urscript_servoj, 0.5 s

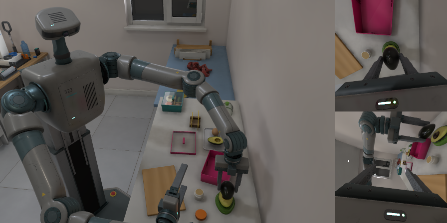R joints 53 19 -48 59 136 -81 2, 658 19 230, -29 96 1, 0 1 -100, 110. L joints 88 18 -108 54 -81 73 -28, 778 183 99, 0 0 -100, 89 45 0, 61. Torso joints 821. Base. Camera 1018 -550 989, -50 66 -56, 80 59 -2
servoj([0.9178, 0.3238, -0.8297, 1.0242, 2.3729, -1.4158, 0.0309]) # right
rq_move(35) # right
servoj([1.5350, 0.3164, -1.8879, 0.9452, -1.4062, 1.2778, -0.4906]) # left
rq_move(133) # left
set_torso([0.821])
set_base([0.000, 0.000, 0.0000])

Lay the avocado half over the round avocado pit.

servoj([0.9202, 0.3229, -0.8327, 1.0228, 2.3682, -1.4148, 0.0325]) # right
servoj([1.5316, 0.3154, -1.8891, 0.9455, -1.4080, 1.2742, -0.4907]) # left
rq_move(137) # left
set_base([0.000, 0.000, 0.0001])
